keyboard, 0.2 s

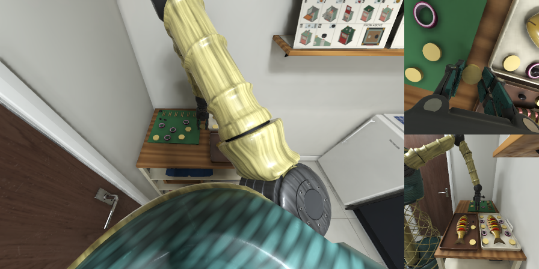R 2 717 673, -1 100 1, 100 1 -1, 40. Base. Head -40 50. Camera 789, 0 77 64, 100 0 0

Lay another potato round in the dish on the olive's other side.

> d41 f3 s18 x2
